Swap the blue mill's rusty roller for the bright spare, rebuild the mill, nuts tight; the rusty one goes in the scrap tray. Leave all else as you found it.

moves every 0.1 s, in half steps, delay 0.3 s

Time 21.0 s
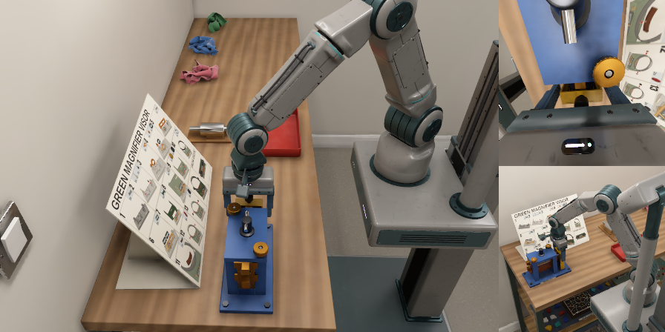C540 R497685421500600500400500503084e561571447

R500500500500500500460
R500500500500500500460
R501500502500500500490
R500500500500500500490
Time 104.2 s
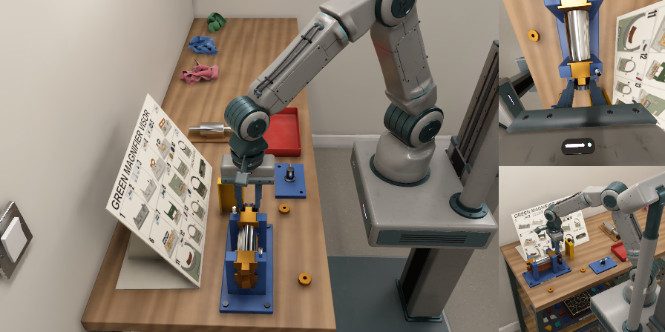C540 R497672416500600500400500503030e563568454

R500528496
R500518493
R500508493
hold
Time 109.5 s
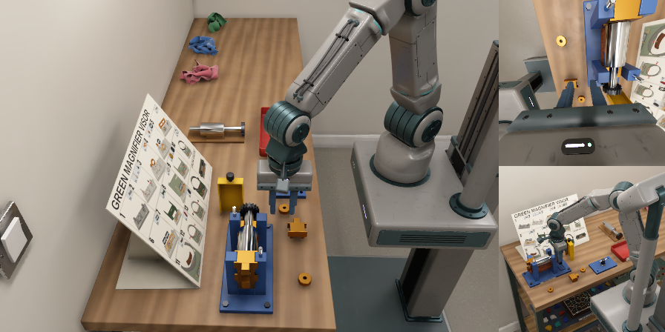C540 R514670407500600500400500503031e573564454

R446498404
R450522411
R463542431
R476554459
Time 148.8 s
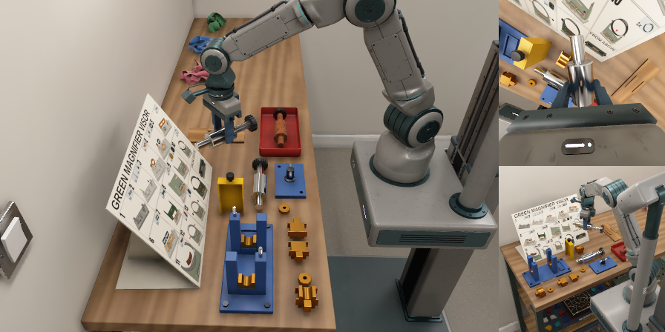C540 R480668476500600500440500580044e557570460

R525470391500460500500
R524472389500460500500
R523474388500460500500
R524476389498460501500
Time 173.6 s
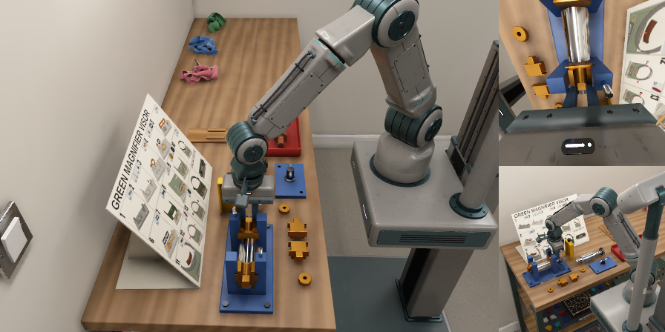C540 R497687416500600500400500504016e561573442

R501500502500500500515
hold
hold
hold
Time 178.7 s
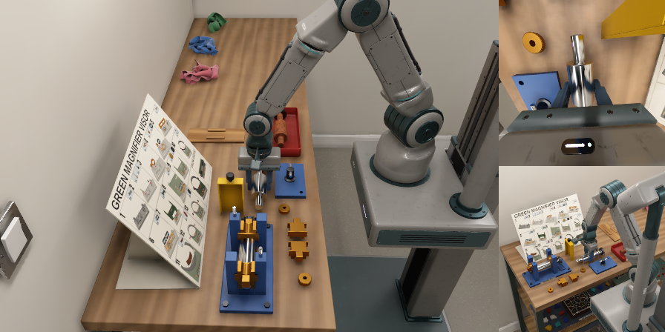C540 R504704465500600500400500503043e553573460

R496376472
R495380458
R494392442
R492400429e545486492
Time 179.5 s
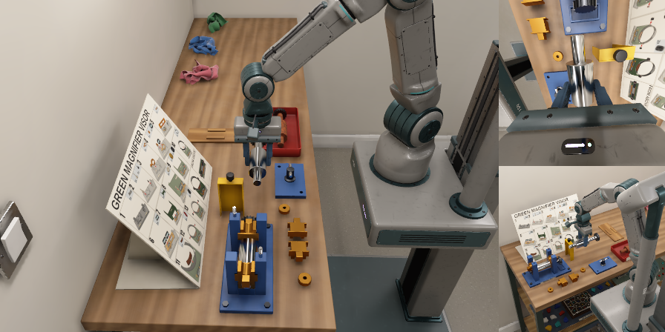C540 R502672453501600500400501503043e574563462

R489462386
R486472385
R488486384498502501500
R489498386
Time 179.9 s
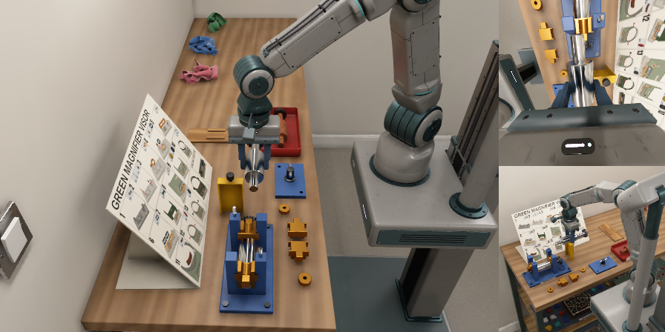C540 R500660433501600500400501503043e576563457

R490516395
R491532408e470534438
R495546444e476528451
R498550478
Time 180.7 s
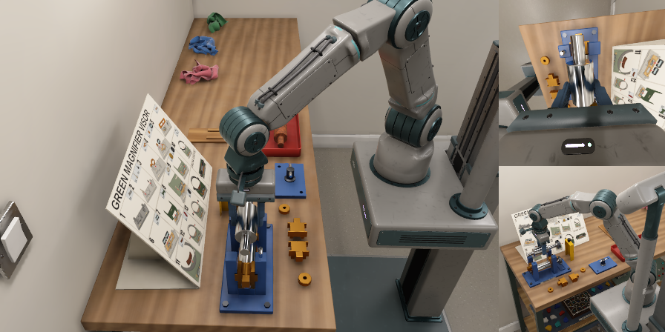C540 R496666397500600500400500504043e565572439

hold
hold
hold
hold
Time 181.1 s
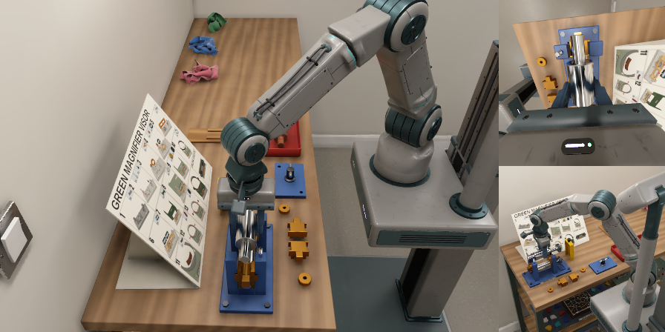C540 R496672397500600499400500504043e564573438

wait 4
R501506502503500501500
R501522502
R503536501
R502538499
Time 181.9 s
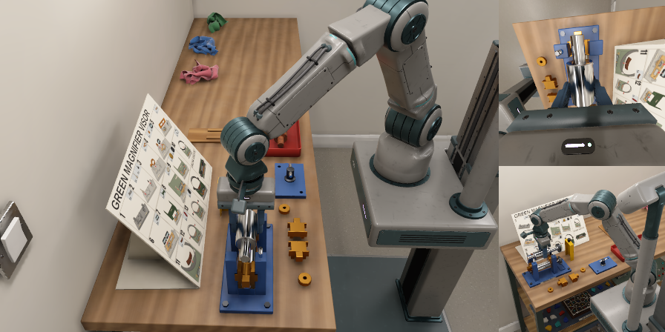C540 R496672397500600500400500504043e564573438

R501530502
R501520502
R501504502
hold
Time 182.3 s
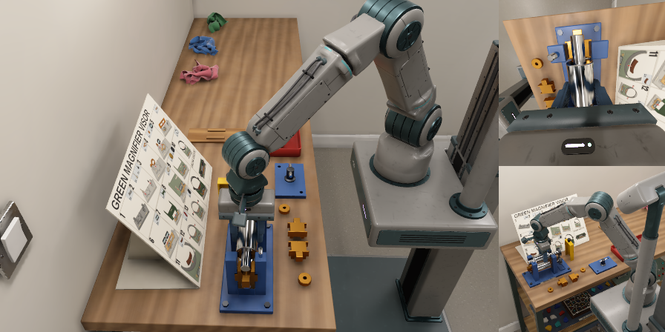C540 R496680397500600501400500504043e562575436

hold
hold
hold
R501492502
R501494502
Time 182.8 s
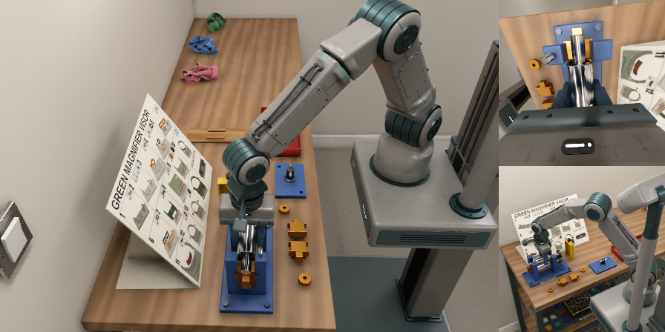C540 R496683397500600501400500504043e561576435

R501496502
R501498502
hold
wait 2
R501500502500498500519
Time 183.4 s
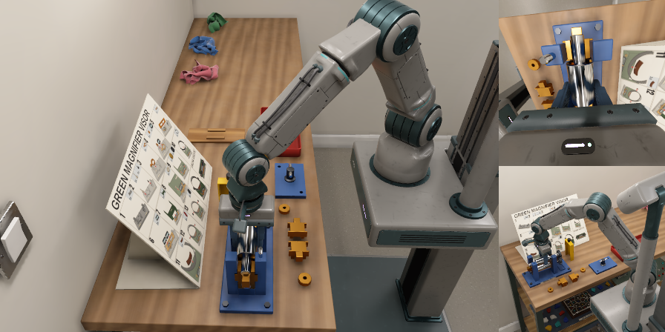C540 R496684398500600501400500504043e560577435

hold
R501500502500500500500
hold
R503490501
R503468501
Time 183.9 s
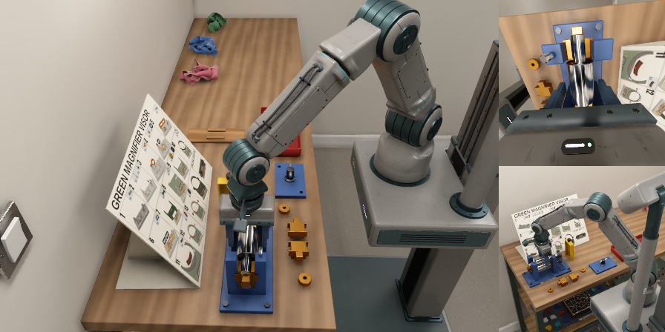C540 R496684398500600500400500503062e560577435

R500446500
R500432500
R524438504500500500468
R566452510
R601480516
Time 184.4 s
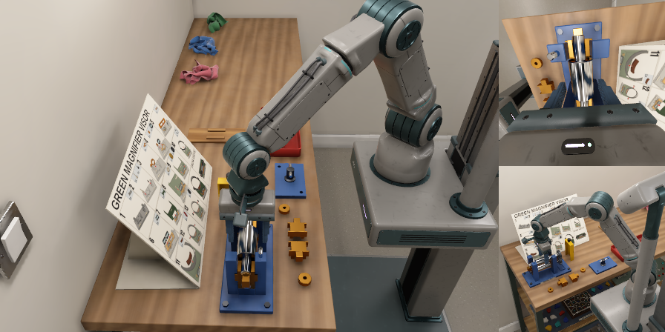C540 R496678398500600500400500504062e562575436

R613506517
R603536517
R591564515
R566580510
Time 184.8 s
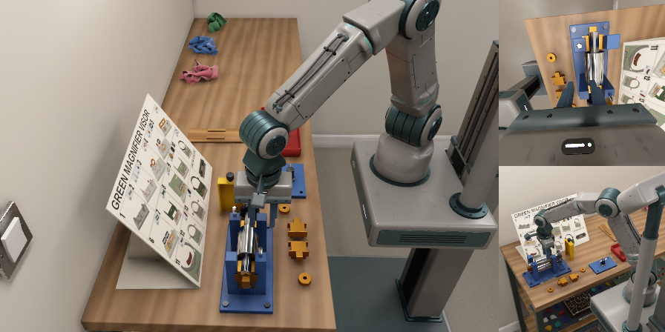C540 R507669399499600500400499504030e572568443

R534582504e488514467
R509568499
R498548501
R498526501
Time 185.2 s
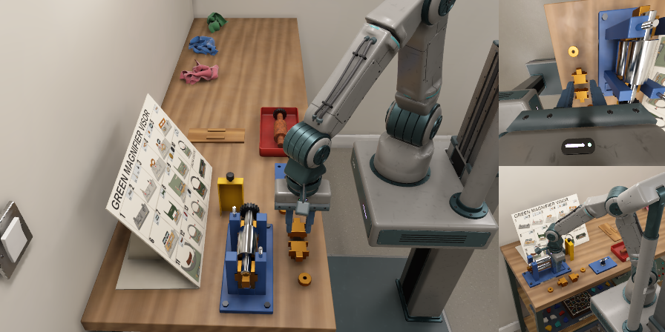C540 R525680402499600500400499504030e578565446

R499510503
R500502500
hold
hold
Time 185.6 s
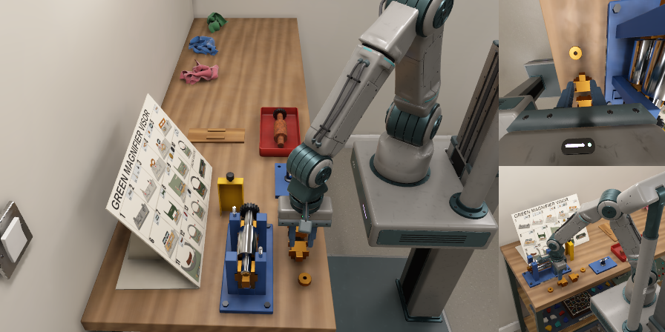C540 R526690402500600500400500504030e575568440

hold
hold
hold
R499500498
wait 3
R499514498
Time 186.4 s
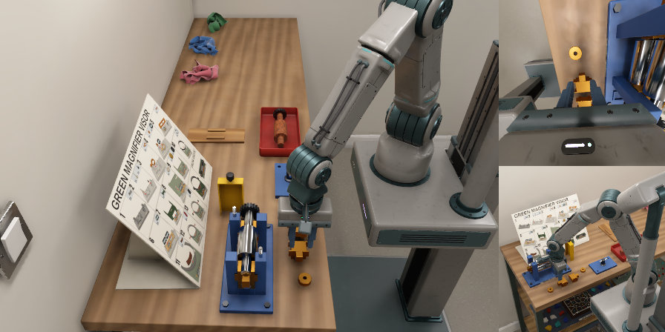C540 R526691402500600500400499504030e574568440

R498530494499498498500
R498542494
R498542494
R501538497
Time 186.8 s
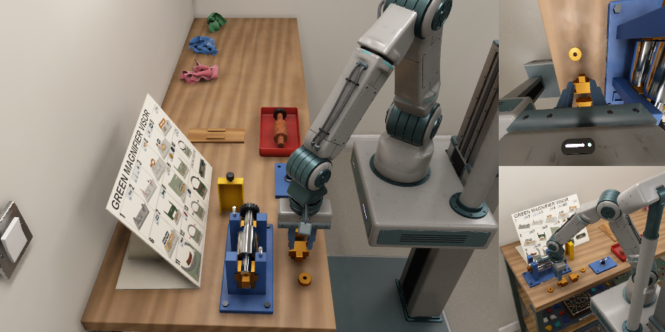C540 R526692402500600500400500503030e574568439

R500532500
R499524506
R501516509
hold
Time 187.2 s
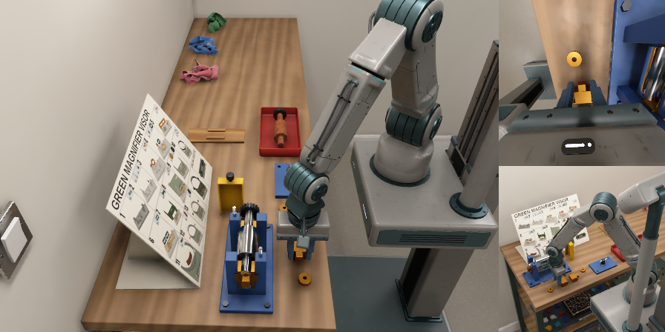C540 R526700401500600500400500503030e569572435

R499502503
hold
R500500500500500500470
hold
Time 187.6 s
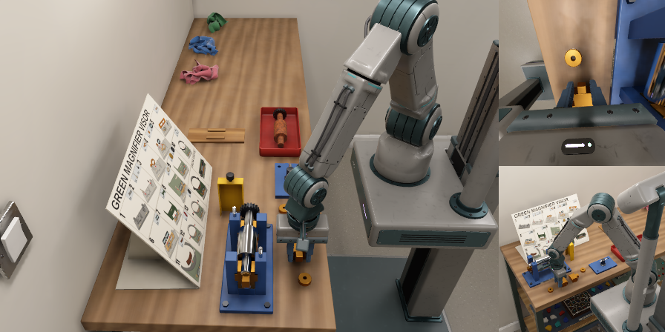C540 R526703402500600500400500503030e567573434

hold
hold
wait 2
R501482502
R500460500
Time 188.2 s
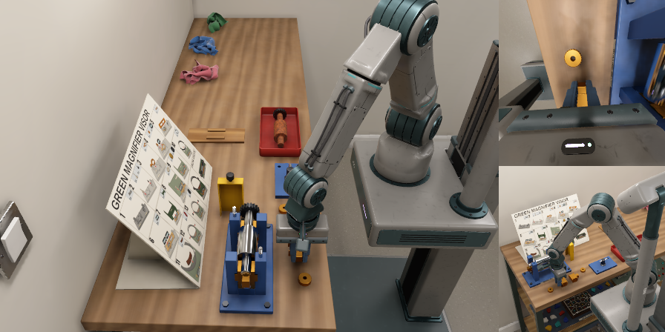C540 R526703402500600500400500503016e567573434

R492428495
R485406488
R474394478
R467394471
R457400463e512496504
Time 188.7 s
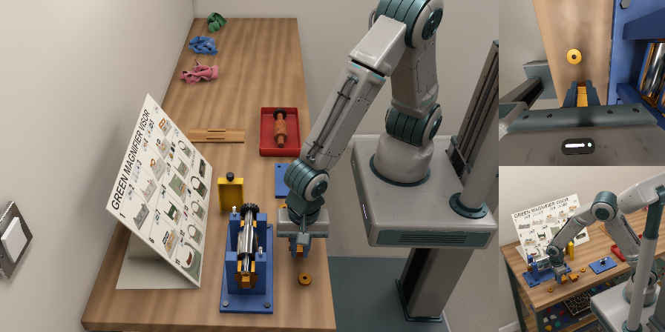C540 R526696402500600500400500503016e571570437

R450406456
R442414447
R437424443500502500500
R429436438
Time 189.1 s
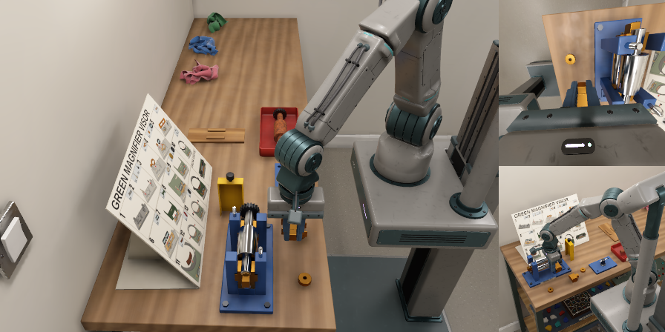C540 R519676396500600500400500503016e575567442

R427448435
R432472439
R444496450
R464514471
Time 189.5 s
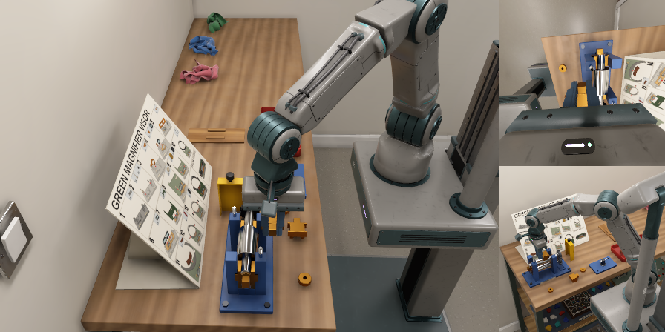C540 R509662387501600500400501504016e571571437

R484518486
hold
R500502500
hold
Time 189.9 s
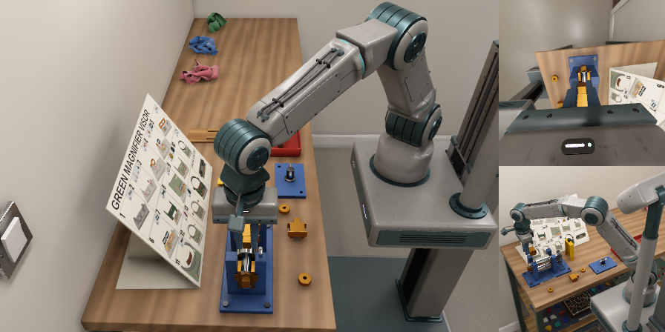C540 R496658375501600500400501504016e562579429

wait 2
R500518500
R499536498501500502500
R499550498
R502546499
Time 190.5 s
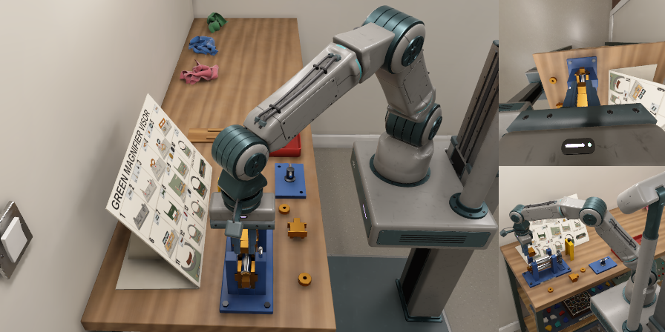C540 R495660374501600500400501504016e561579429

R501540502
R501532502
R501518502
hold
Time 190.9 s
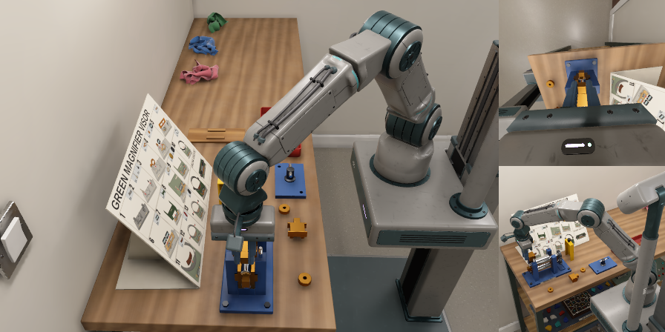C540 R495668374500600500400500504016e560581427

R500498500
hold
hold
R500506500
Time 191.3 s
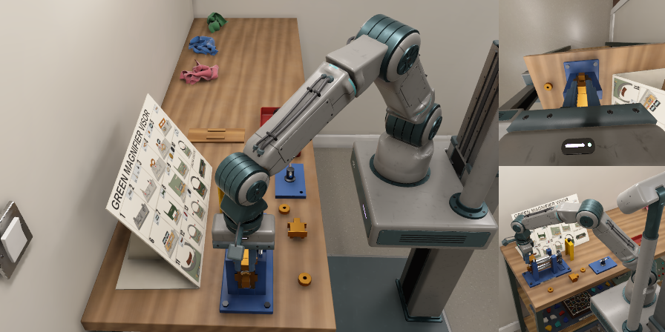C540 R495673374500600500400500504016e559582426

R500514500
R500520500
R500518500
hold
R500502500
hold
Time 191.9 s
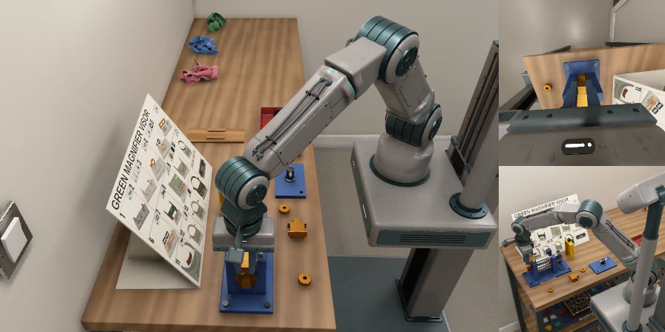C540 R495675374500600500400500504016e558583425

hold
R500500500500500500515
hold
hold
hold
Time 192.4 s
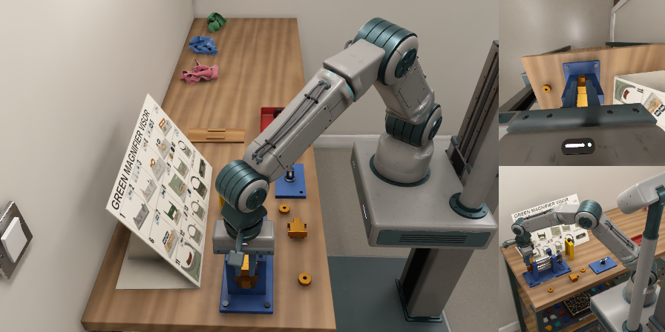C540 R495677374500600500400500503016e558583425

R500496500
R501490494
R500476493
R501460494e512494500
R506444510
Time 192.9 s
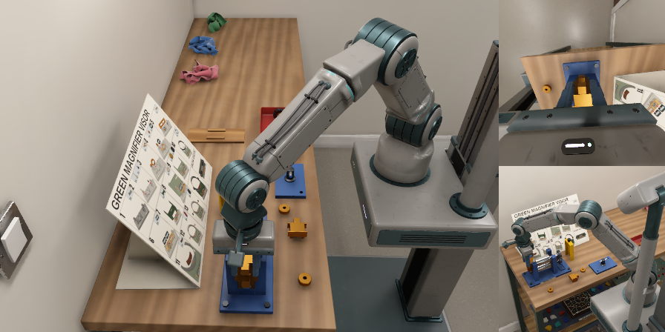C540 R495677374500600500400500503031e558583425

R518432531
R532440560
R544464583
R554494596
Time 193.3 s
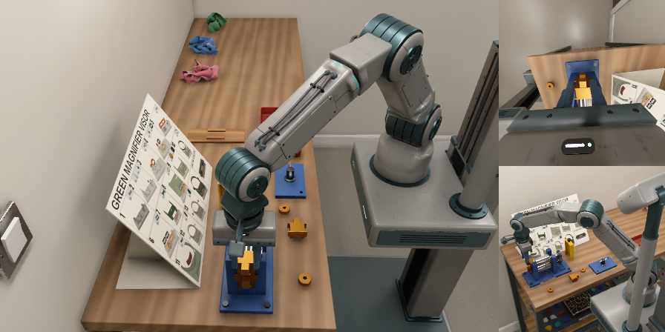C540 R495670373500600500400500503031e560582426

R558514601
R555528600
R554538599
R552546595
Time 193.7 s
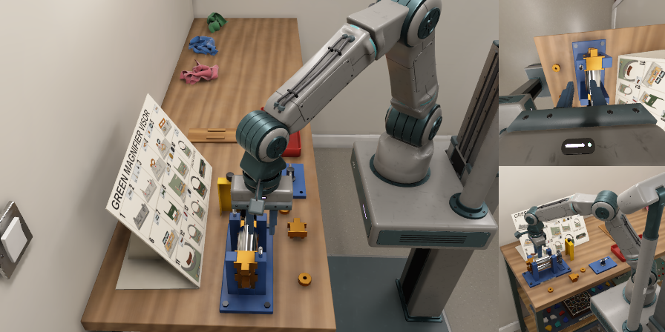C540 R505663390500600500400500503031e569571438

R552552592
R548558590
R549564587
R543566577
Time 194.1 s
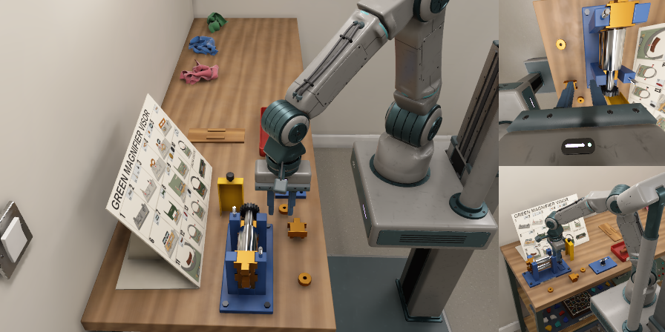C540 R514669408500600500400500503031e577564449

R536564563
R523554543
R512540523
R504524509
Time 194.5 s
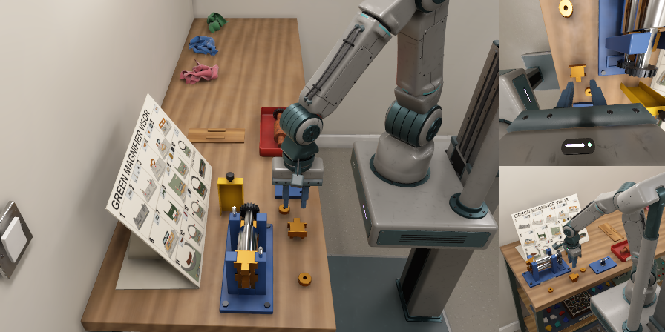C540 R524682425500600500400500503031e580562456

hold
hold
hold
hold
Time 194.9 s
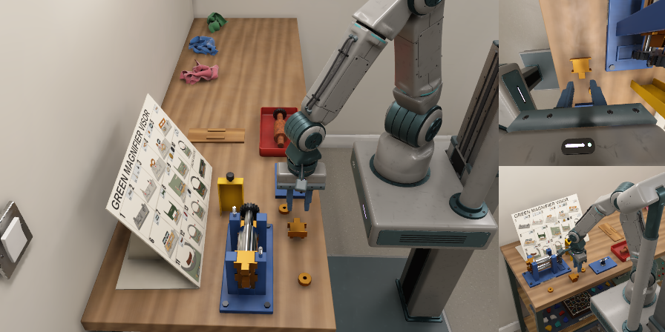C540 R527691431500600500400500503031e578563455

R500500500
Re502500492
hold
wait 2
R500516504
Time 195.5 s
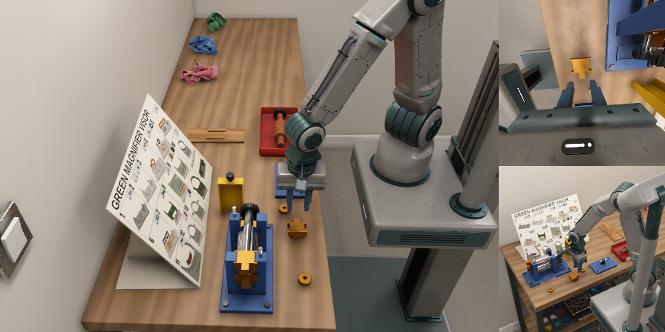C540 R527691431500600500400500503031e577563454

R500530504500502500500
R500542504
R499540506
R500538504
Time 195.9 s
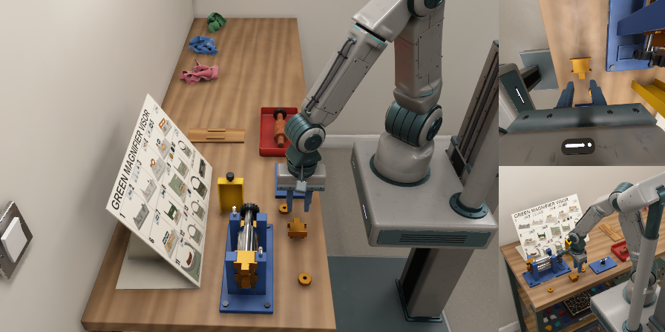C540 R527691431500600500400500503031e577563453

R500532500
R501524494
R500516493
hold
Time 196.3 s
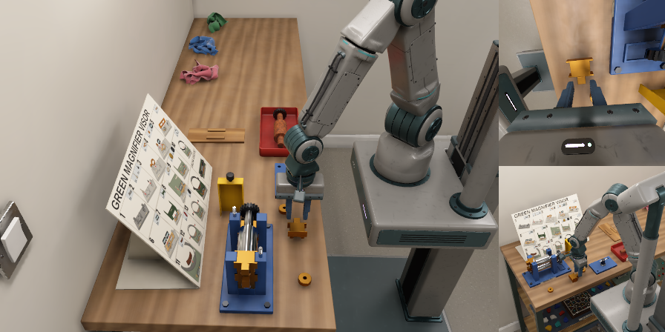C540 R527700432500600500400500504031e571566449

hold
R499500498
R499500498500500500470
hold
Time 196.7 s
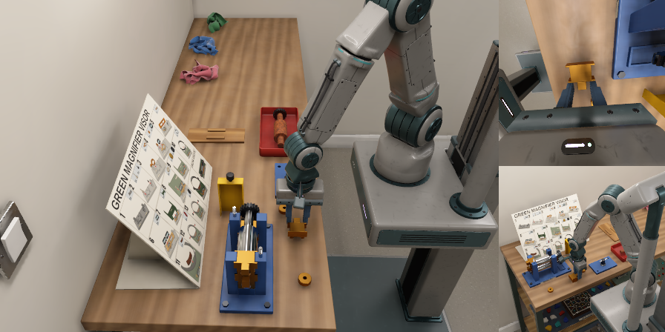C540 R527703431500600500400500504031e568568447

hold
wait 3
R500480500
R500458500
R496426498
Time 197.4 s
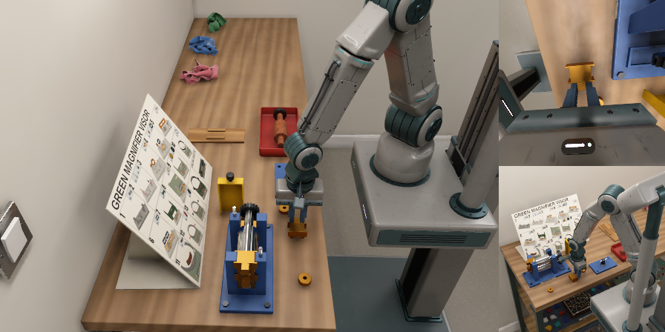C540 R527703431500600500400500504016e568568447

R491402497
R479388490
R469388484
R452398476
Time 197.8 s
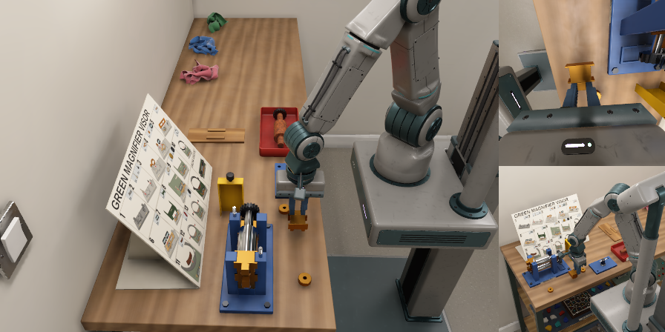C540 R527694431500600500400500504016e573565451

R438408471
R422424464
R414440458
R414460458
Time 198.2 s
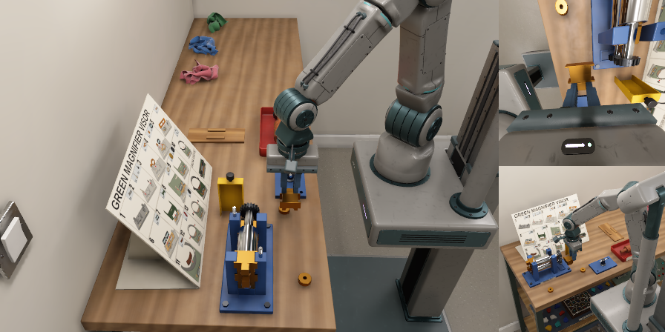C540 R519672427500600500400500504016e583561458

R426474462e455524460
R446486475e468518468
R468492483
R484496494
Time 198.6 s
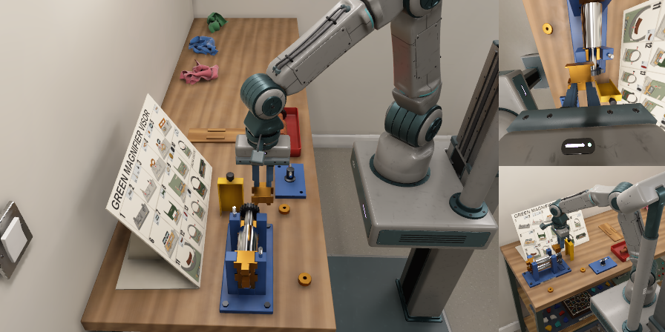C540 R503662419501600501400501504016e576563454

hold
hold
hold
hold
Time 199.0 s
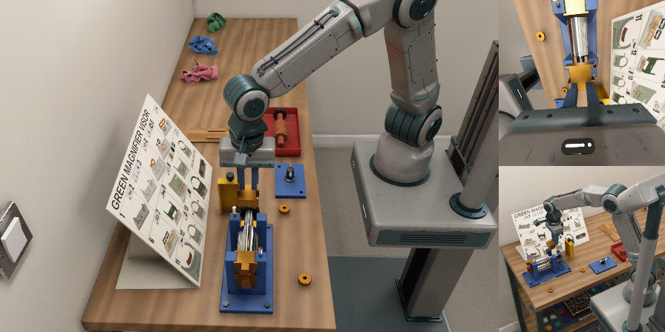C540 R497660416500600500400500504016e571566449

R500518500
R500538500
R500550500
R498544501498498501500
R501538502
R500530500
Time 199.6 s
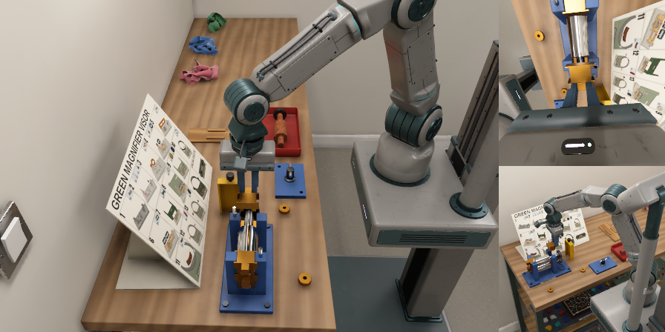C540 R497664416500600500400500504016e569567448

R499518498
R500506500
R501500502
hold
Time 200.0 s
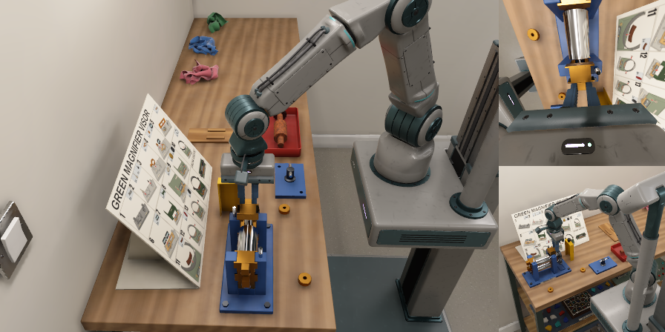C540 R497672416500600500400500503016e567569446

hold
R501506502
R501514502
R501518502
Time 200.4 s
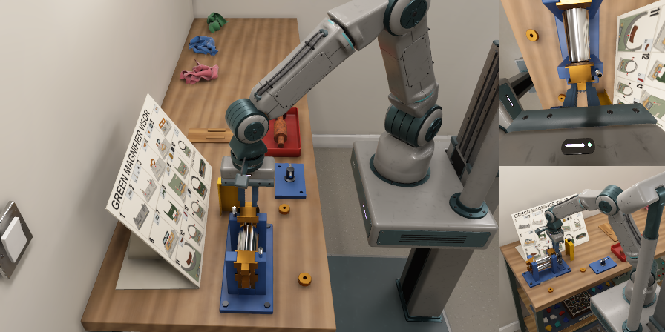C540 R497673416500600500400500504016e566569446

R498516501
R498510501500500500500
hold
hold
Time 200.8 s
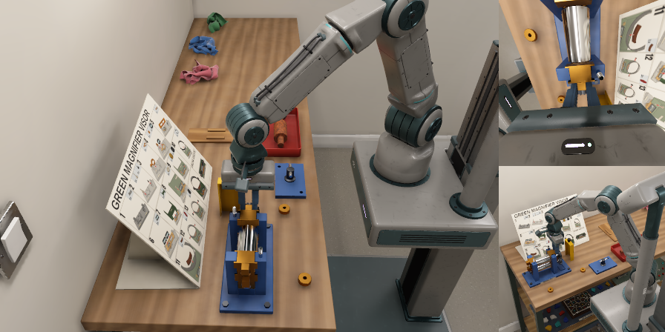C540 R497676416500600500400500504016e565569445

R501500502500500500515
hold
hold
R500500500
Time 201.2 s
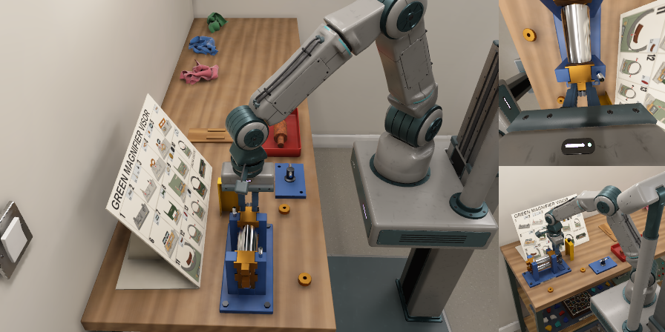C540 R497677416500600500400500504018e565570445

hold
R500494504
R501486509
R500470507
R502460506500500500540
R512456523500500500540
